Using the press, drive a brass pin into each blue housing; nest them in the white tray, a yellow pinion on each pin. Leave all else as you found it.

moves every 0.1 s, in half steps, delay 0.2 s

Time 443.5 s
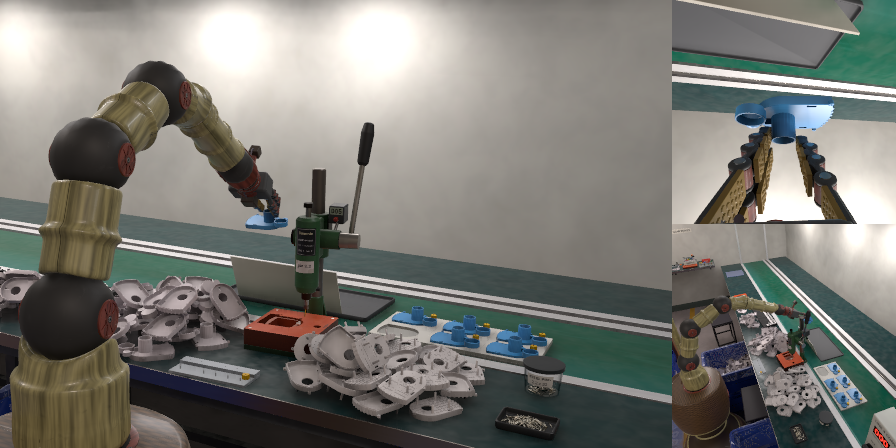C511 R463582723520547586402503521028e426508566

R502474384500488497500
R502484381500488497500
R502496381497488497500
R500506380496488498500
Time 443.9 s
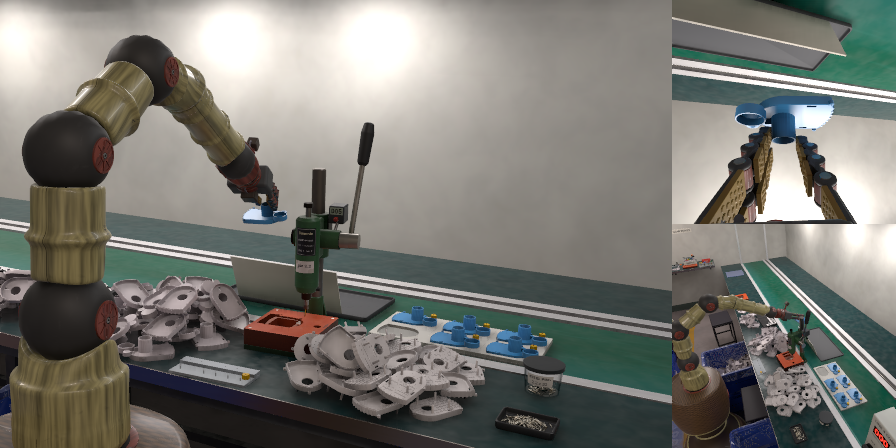C511 R463576701515544588401506514028e424497547

R503514380494488500500
R503528383494488500500
R503538385492488500500
R503550391490490501500
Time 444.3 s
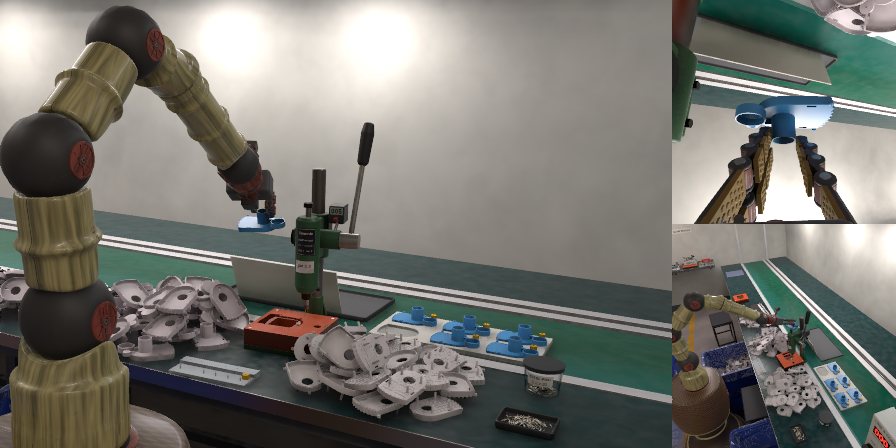C511 R463577677508546589400507506028e422490532

R503560397489492502500
R504570404489494502500
R504578407487494504500
R503582412486494502500
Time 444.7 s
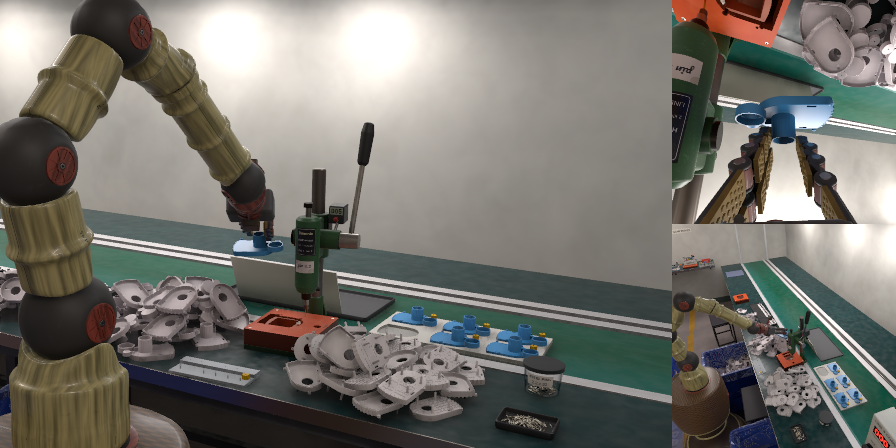C511 R463590653502552586400506498028e422488524

R503586415486496502500
R503586415486496505500
R503586418487496507500
R501588428488498505500
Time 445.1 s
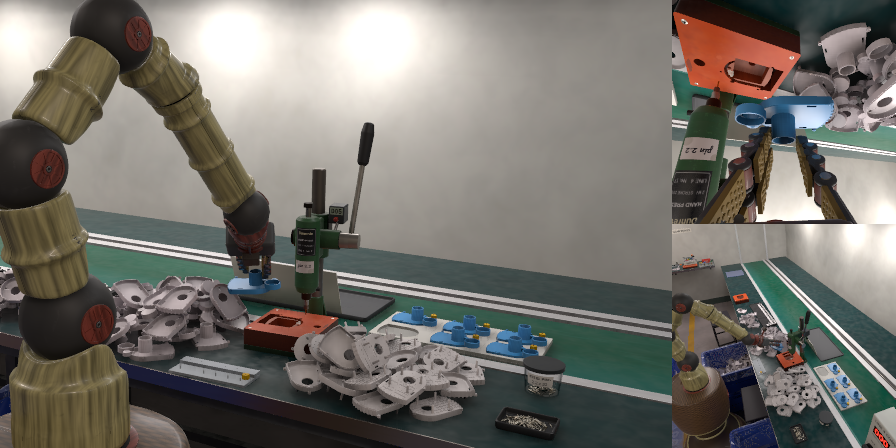C511 R463606638498558581400504495028e424490522

R501588445491498502500
R500584467
R501572486
R502552496
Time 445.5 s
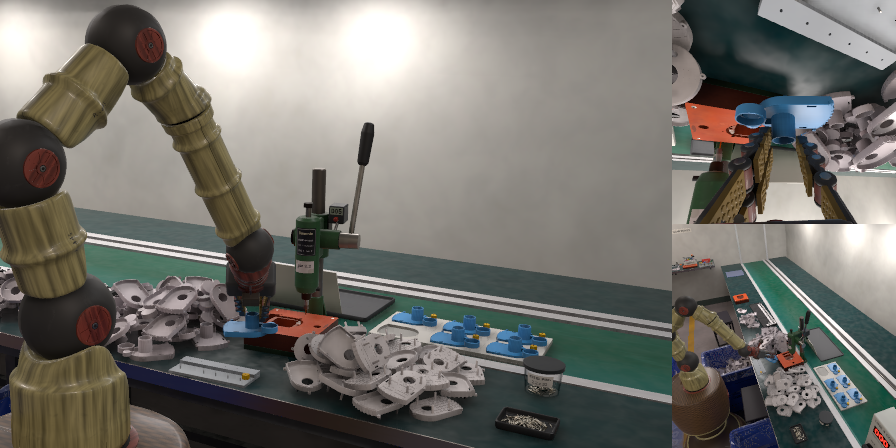C511 R463624625494563577400500492028e429496526

R500530497
R500510497
hold
hold
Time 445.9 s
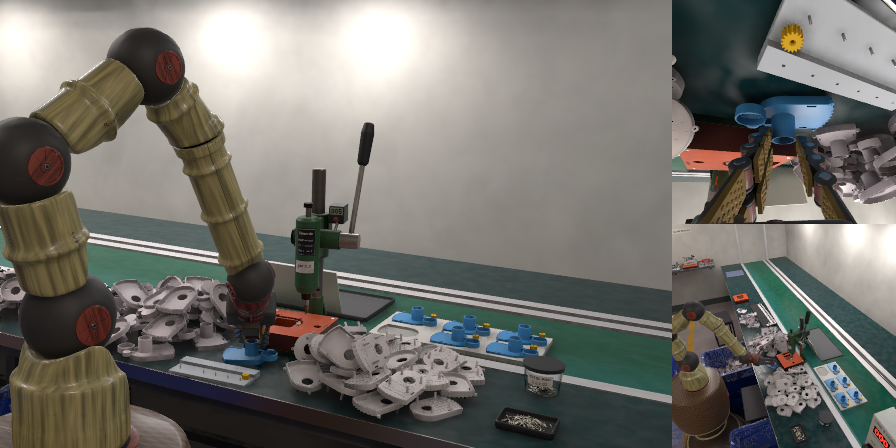C511 R463634624495564577400501493028e432500530

hold
R500496500500500500510
hold
hold
R500498497
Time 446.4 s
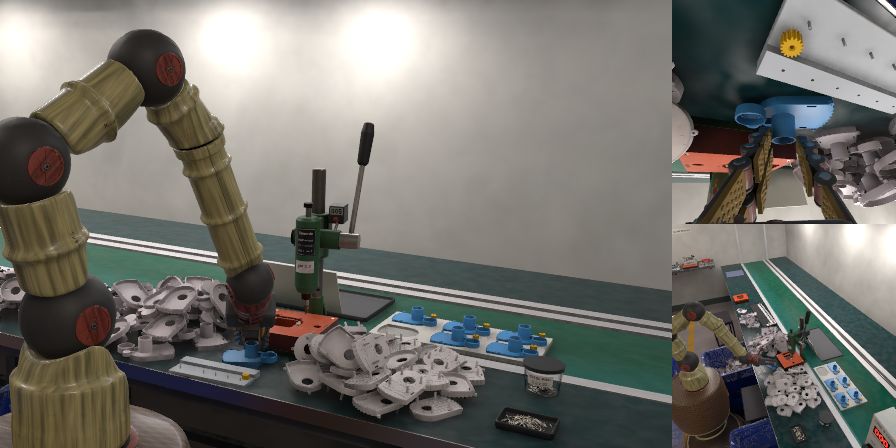C511 R463634624495564577400501493028e432500530

hold
hold
hold
hold
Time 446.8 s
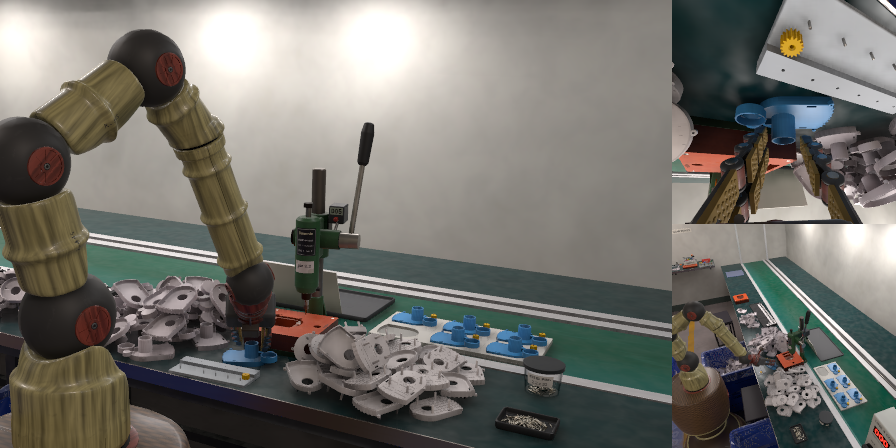C511 R463634624495564577400501493038e432500530

R502480485500502503500
R501464472498506507506
R500458467498522518500
R495470474496538534500
R495484486495550545500
